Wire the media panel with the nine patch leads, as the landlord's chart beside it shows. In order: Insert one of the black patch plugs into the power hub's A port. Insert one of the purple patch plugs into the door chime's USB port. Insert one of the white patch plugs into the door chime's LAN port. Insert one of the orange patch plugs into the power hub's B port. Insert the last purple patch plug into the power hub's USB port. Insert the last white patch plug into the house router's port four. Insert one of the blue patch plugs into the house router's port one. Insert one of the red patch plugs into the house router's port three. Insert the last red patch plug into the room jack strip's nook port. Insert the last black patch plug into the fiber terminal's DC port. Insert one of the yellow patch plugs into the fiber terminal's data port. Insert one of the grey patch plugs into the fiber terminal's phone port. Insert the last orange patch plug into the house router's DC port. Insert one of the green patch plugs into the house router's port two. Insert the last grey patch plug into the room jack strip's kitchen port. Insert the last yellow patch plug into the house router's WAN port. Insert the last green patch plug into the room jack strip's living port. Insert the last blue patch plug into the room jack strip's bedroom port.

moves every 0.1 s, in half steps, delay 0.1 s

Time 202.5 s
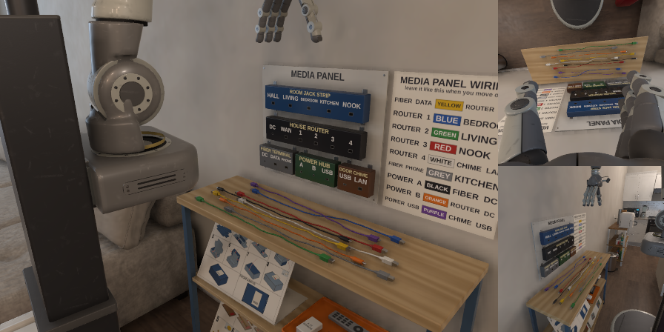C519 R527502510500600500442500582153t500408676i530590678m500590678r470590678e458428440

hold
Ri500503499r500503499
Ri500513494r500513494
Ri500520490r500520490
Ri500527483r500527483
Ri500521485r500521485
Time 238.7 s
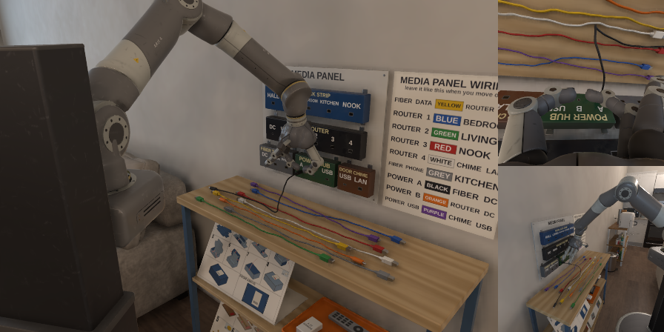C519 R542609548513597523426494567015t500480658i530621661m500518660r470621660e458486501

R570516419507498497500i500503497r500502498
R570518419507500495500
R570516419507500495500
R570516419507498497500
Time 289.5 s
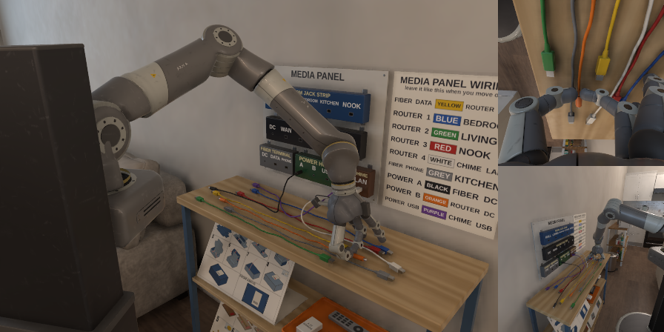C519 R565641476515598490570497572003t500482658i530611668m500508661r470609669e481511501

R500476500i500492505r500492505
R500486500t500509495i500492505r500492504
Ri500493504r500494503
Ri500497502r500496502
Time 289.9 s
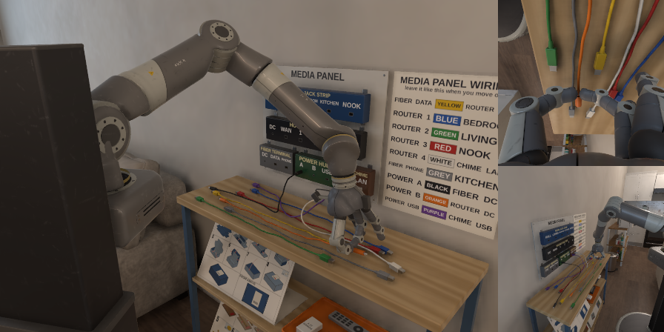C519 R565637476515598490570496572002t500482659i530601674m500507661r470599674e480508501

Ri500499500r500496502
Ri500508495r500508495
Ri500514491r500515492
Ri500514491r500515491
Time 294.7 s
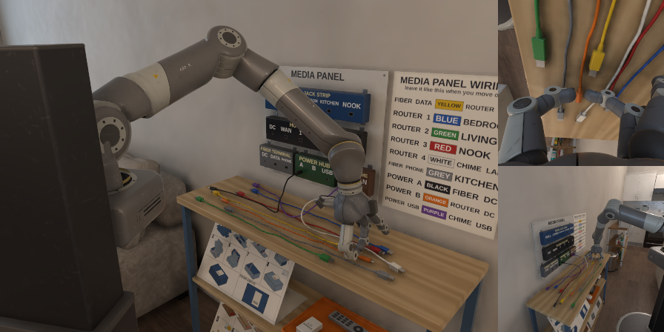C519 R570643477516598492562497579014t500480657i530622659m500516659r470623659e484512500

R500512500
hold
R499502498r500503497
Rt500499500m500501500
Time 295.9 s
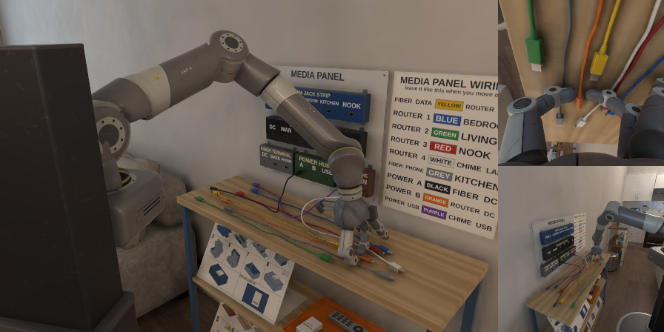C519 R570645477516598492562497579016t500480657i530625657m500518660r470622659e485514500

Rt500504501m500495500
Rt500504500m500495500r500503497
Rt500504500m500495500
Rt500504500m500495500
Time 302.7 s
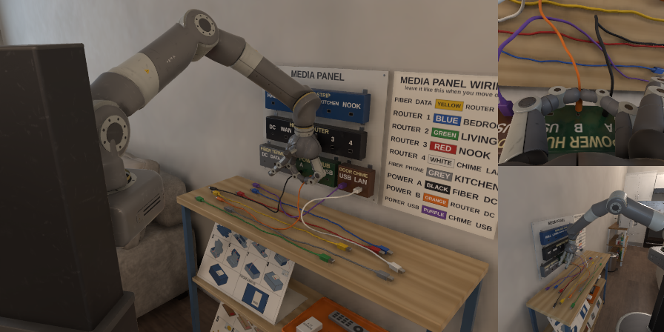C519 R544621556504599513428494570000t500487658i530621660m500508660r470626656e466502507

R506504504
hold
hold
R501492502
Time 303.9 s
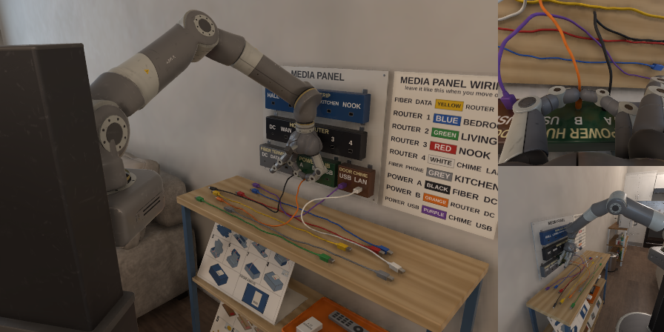C519 R545618557504599512429495570000t500486659i530621660m500508660r470626656e466502507

R507494506503498497500
R507492508505498496500
R508490510506498493500
R511492511508498493500
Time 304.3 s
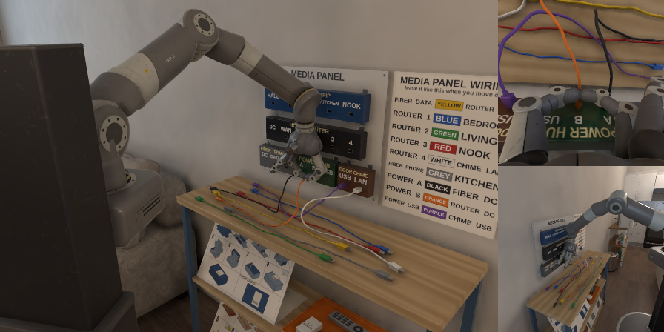C519 R545618557506599513428495569000t500486659i530621660m500508660r470626656e466501507

R511492513508498493500
R514492514508500493500e502490493
R511494513e504494494
R511492513
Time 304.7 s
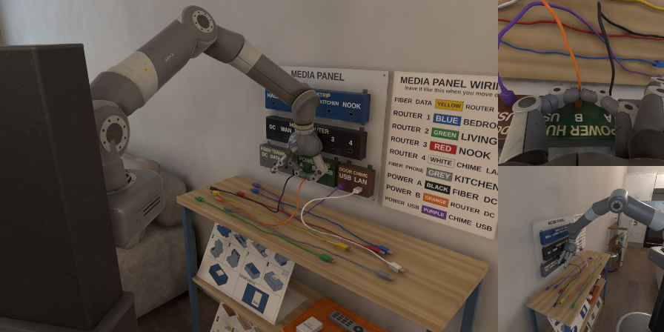C519 R546618558509598517428495569000t500486659i530621660m500508661r470626656e465499506

R511492513503500497500
hold
hold
R505494507t500499499i500503497m500505499r500499501
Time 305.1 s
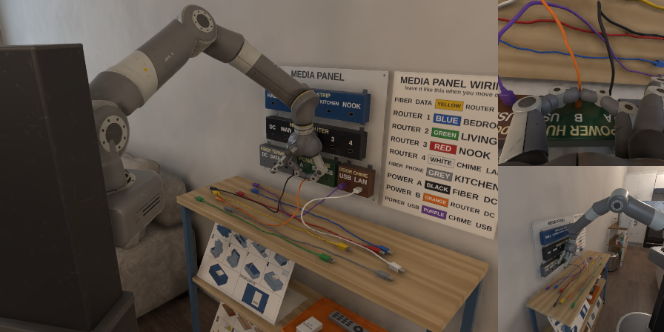C519 R546618558510598518428495569000t500486659i530621660m500508661r470626656e465499506

R500496500t500491499m500514499
R498496501t500489499i500503497m500516499
R498498501500498500500t500490500i500503497m500509501
Rt500497500i500503497m500502501
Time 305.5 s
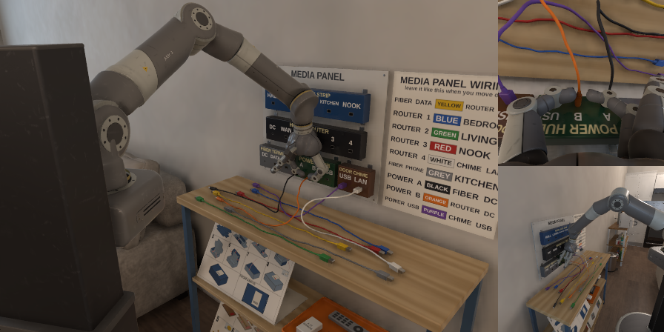C519 R546618558511598519428495569020t500478658i530620661m500521659r470625657e465498506

Rt500501500i500503497m500498501
Ri500503497m500498500
Ri500503497
R499492496i500507494
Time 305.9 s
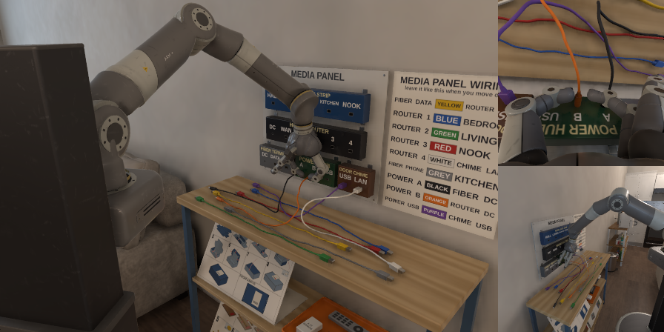C519 R546618558510598518427495568020t500477658i530617663m500520660r470625657e465498506

R485462484t500503499i500507494m500495498r500498501
R468434478t500502500i500507494m500498500r500499500
R442448501505500496500t500503499i500502498m500494498r500498501
R425484533508500493500t500499500i500502498m500500501r500502499
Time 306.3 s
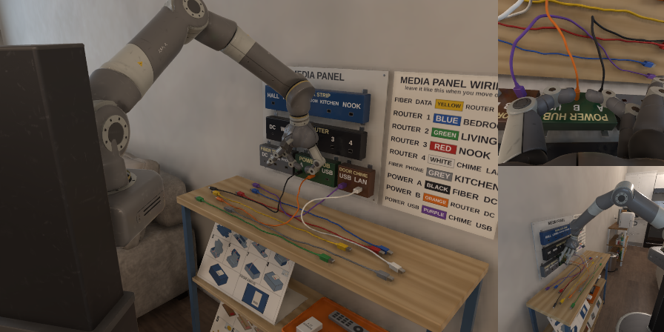C519 R541608555511597520427495568015t500479657i530623659m500517659r470623658e460491503

R422512560510498492500t500500501m500502501
R429520570510498492500t500500501e459496511
R431524572512498491500i500501499e465502514
R431526572512498491500
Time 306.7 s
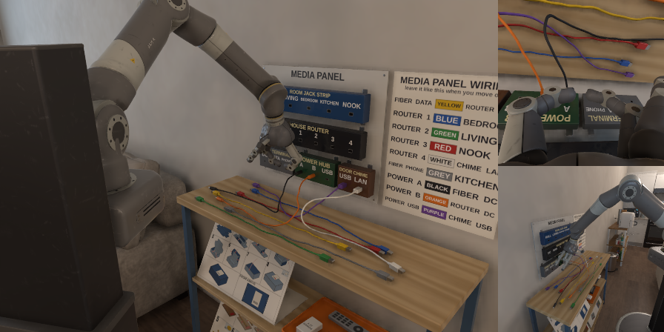C519 R525611568517595527426494567016t500479658i530624657m500518660r470625657e449486504

R429526572512498491500
R432528573512498491500
R441534574512496491500
R452542574512496493500
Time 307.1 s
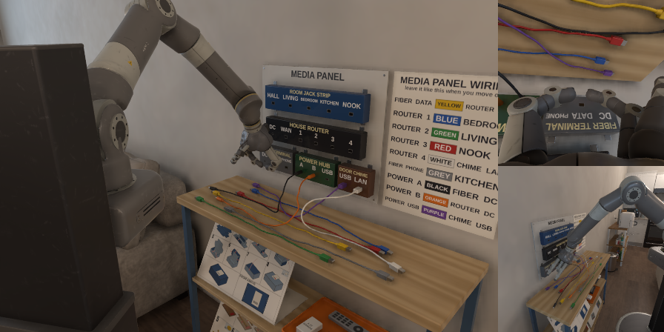C519 R510617584522591535425493565016t500479658i530625657m500519660r470625657e440489509

R483560567509498495500
R512570553
R520556535
R515532518
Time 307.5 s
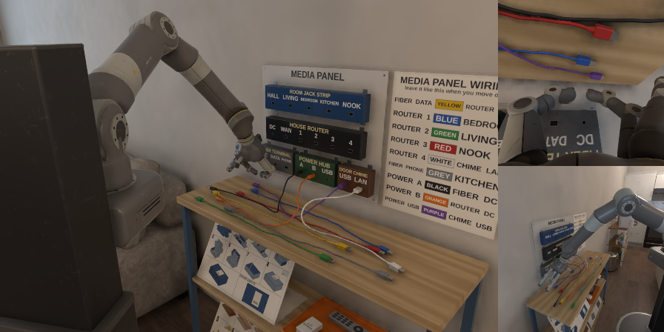C519 R507630598524589539424493564016t500479658i530625657m500519660r470625657e439501516

R511512506504500499500
R507506502
hold
hold
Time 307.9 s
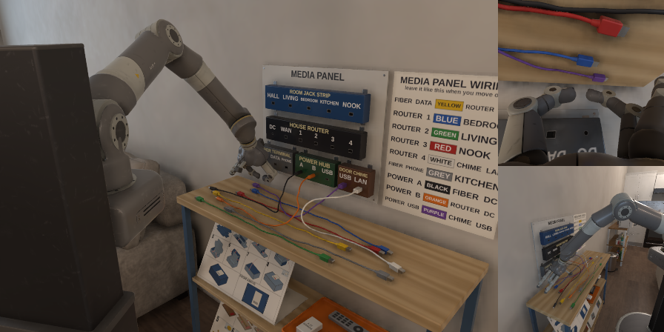C519 R509633599525588540424492564016t500479658i530625657m500519660r470625657e441506518

hold
hold
hold
R511516513
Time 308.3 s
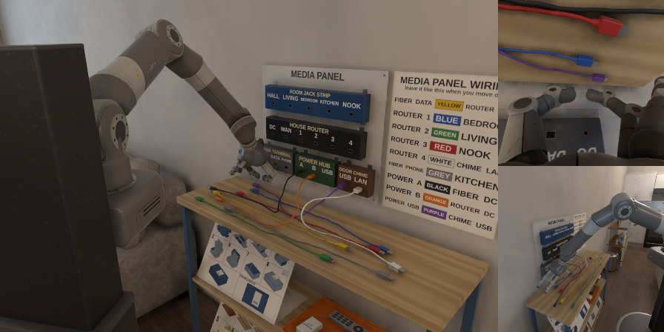C519 R509633599525588541424492564016t500479658i530625657m500519660r470625657e441506518

R524534523e520546514
R526546524e525554514
R517544517e521548511
R495530498
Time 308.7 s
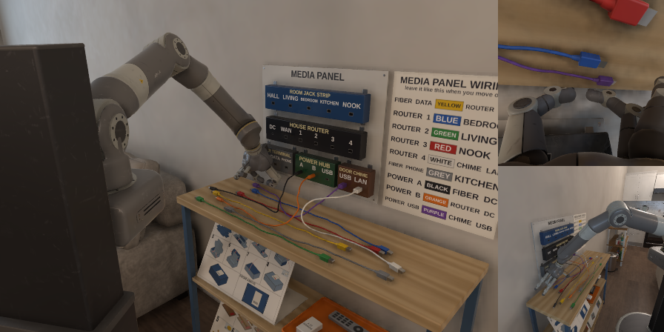C519 R513641604525588540424492564016t500479658i530625657m500519660r470625657e444514520

R474518478
R463508465
R460504462
R470484473
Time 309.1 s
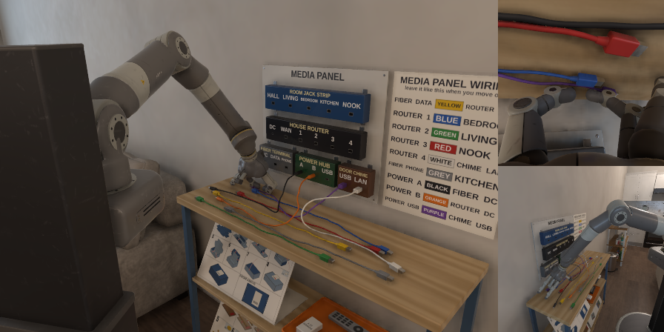C519 R508644599525588541424492564016t500479658i530625657m500518660r470625657e446513520

R481470484498496501500
R487470494496484501500
R490482502494470502500
R491490504495464504500
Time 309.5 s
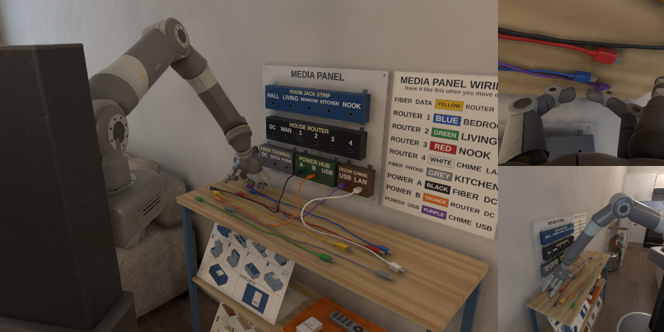C519 R503639596521588541418493557016t500479658i530625657m500519660r470625657e446505516

R489490504495464504500
R489490504494464502500
R487492505494462502500e527502492
R488492507494462502500e525504492
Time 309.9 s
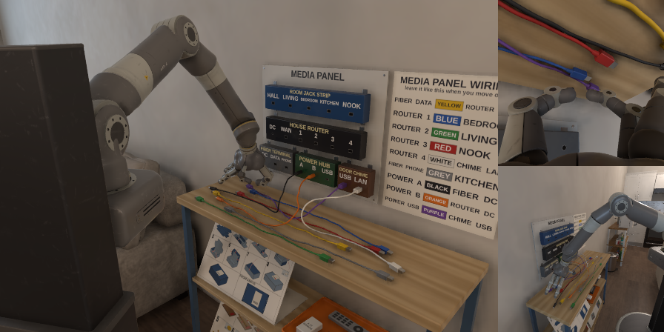C519 R501637597508591542406493533016t500479658i530625657m500519660r470625657e453503514

R491492504494464500500e521506494
R489492504494464500500
R489492504494464500500
R489492504494464500500
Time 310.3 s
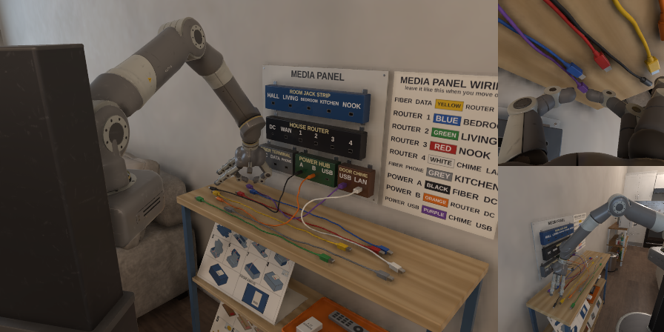C519 R498635598497592538400494505016t500479658i530625657m500519660r470625657e457504512

R489492504494466500500
R493494505496476500500
R496496501498488501500
R498498501500494500500
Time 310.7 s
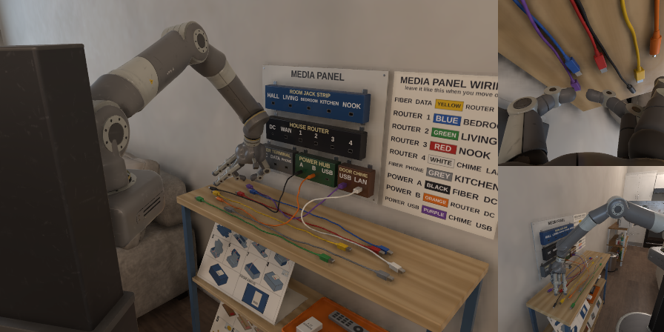C519 R496634599489594533402495483016t500479658i530625657m500519660r470625657e459507513

hold
hold
hold
hold
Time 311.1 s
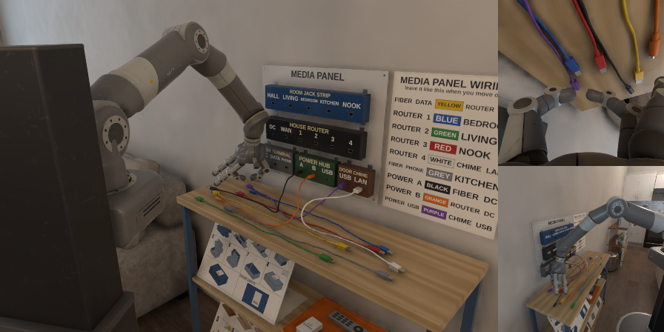C519 R496634599489594533402495481016t500479658i530625657m500519660r470625657e459507513

R499502503505510502500t500494500m500505500
R499506509511520506500
R501518519514522508500
R506532526515518505500t500498500m500502500
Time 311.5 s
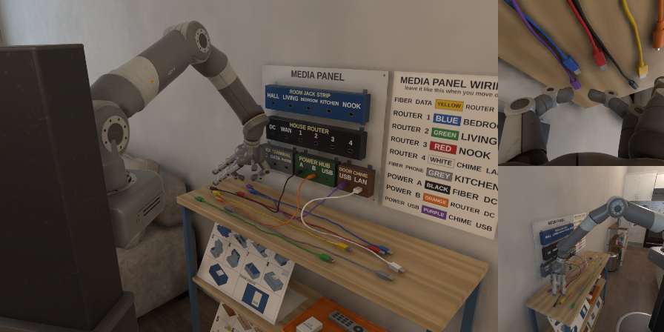C519 R496634601489592539401492491025t500475658i530625657m500523660r470625657e460506512

R508542527512514504500
R508542521510510503500
R504530511
R503516503
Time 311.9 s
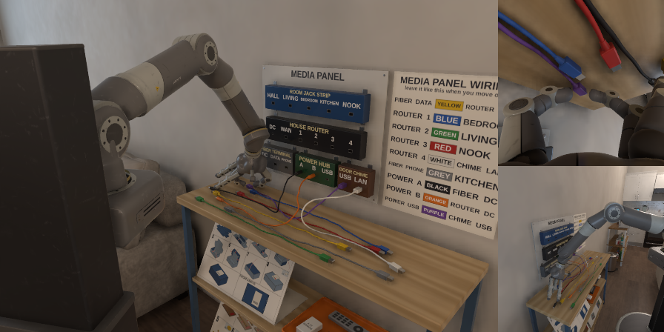C519 R497643606491588546401490500027t500474658i530625657m500524660r470625657e465513513

hold
R497504499
R498504501501500502500
hold
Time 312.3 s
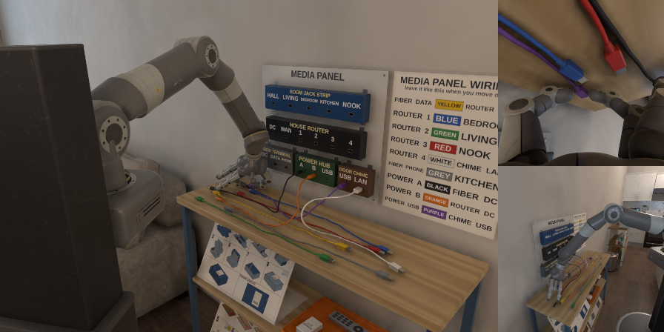C519 R497644606491588547400490500027t500474658i530625657m500524660r470625657e465515513

R497504499
hold
Rt500505501m500496500
Rt500506500m500495500
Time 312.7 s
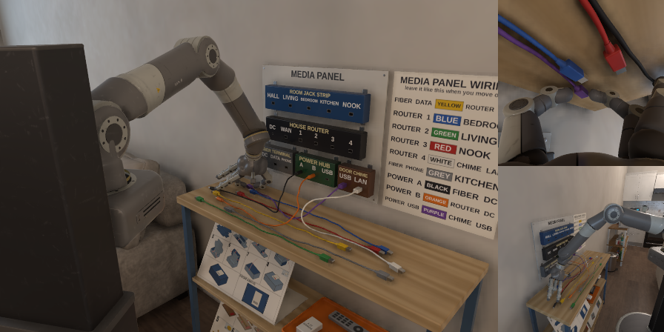C519 R497644606491588547401490500027t500474658i530625657m500524660r470625657e466515513

Rm500495500
Rm500495500
Rt500498500m500498499
Rt500500499i500496503m500496497r500498502
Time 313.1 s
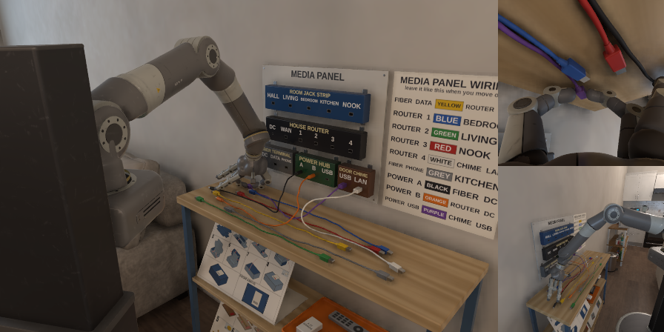C519 R497644606491588547401490500017t500479658i530625657m500519661r470625657e466515513

Rt500501499i500493506m500495497r500493506
Rt500503499i500492506m500494498r500492507
R500502500i500492506r500492506
Ri500492506r500492506
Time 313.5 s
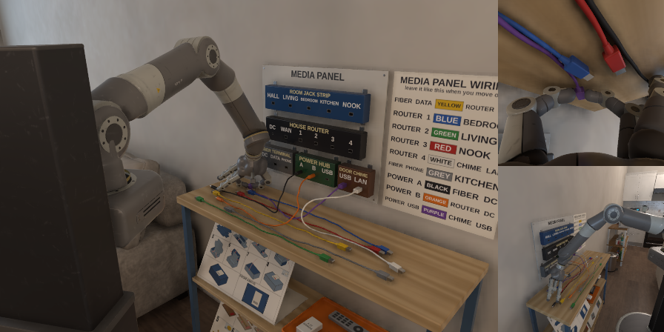C519 R497644606490588547401489500014t500479657i530618662m500516659r470618663e466515513

Rt500503499i500492506m500496498r500492506
Rt500504499r500492505
Ri500492505m500495498r500493504
Ri500492505
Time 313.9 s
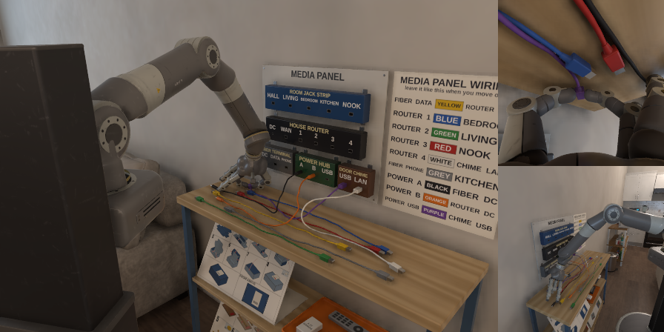C519 R497644606490588547401489500013t500480657i530616664m500516659r470608670e466515513

Rt500505498i500492505m500493497r500495502
Rt500509496i500492505m500485493
R502502499t500515493i500492505m500478487r500496502
R502492499t500515492m500477486r500496502
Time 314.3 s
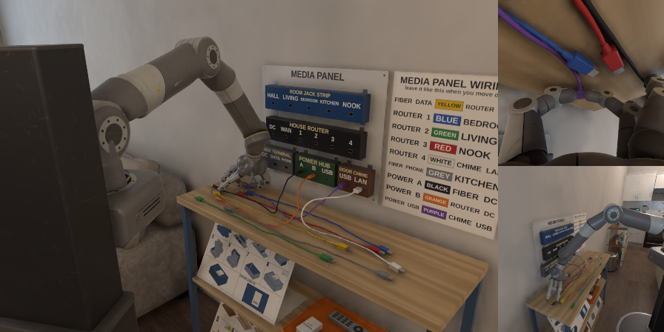C519 R497644606489588547401488500011t500481657i530614665m500514659r470602673e466515513

R501482497t500515492i500492505m500477486r500495503e500480494
R497476497t500515492i500492505r500495502e497474493
R493474494t500512494i500492505m500480489r500495502e493474494
R491474493t500509495i500492504m500485492r500494503e493472492
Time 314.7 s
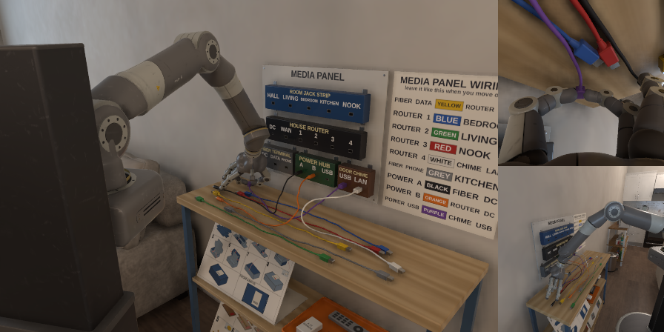C519 R496640605490588547401489500010t500482657i530605671m500515660r470596676e466512512

R493478492t500507496i500491504m500488494r500497502
R496486495i500493504r500499500
Rr500501499
hold
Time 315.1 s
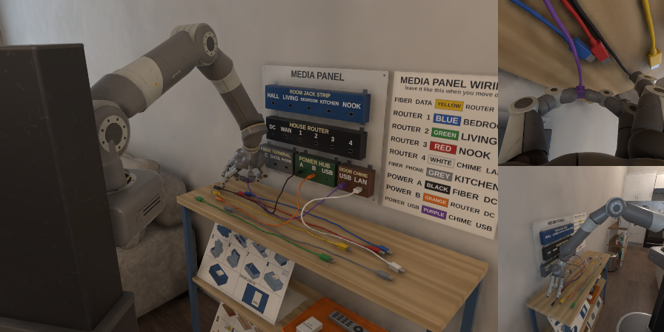C519 R495637604491588547401489500010t500482658i530596676m500515660r470592677e465507510

hold
Ri500509495r500508497
Ri500515492r500515492
Ri500515492r500515492
